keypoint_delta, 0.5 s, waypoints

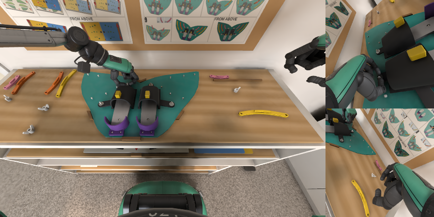R 351 207 241, -1 100 0, -52 0 85, 14, tips 17 26 107, 17 68 108, 7 43 74, -10 40 66, -21 39 59. L -150 366 377, 0 100 1, -96 0 -26, 5, tips 18 -32 107, 18 -59 109, 7 -44 64, -10 -42 57, -22 -41 52. Base. Head 0 43. Camera 387, 0 82 57, 100 0 0

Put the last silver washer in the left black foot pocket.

R500500500502500496498500504t500499500i500501500m500500500r500500500l500500500 L500503500505501502496501500t501496498i501506497m500500500r500500500l501501501 E500499
